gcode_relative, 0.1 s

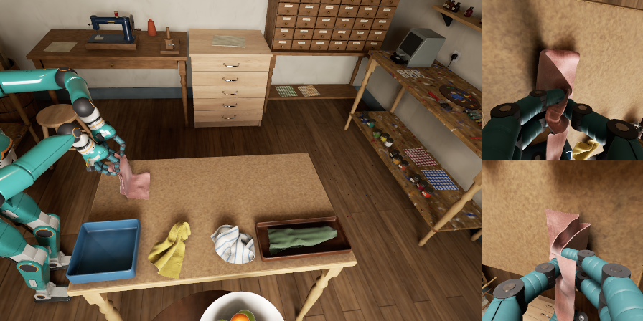R 556 -45 158, 39 14 -91, -92 1 -39, 0, tips 0 -6 147, 12 7 148, -12 5 148. L 561 44 158, 38 -15 -91, 92 1 39, 0, tips 0 5 143, 12 -6 145, -12 -6 145. Base. Camera 896 -891 1000, 14 71 -69, 99 -13 7

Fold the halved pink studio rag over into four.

T1 G91 G1 X-10.6 Y0.0 Z-9.6
T2 G91 G1 X-10.0 Y0.8 Z-10.5 A0.0 B0.0 C0.0 S0.4
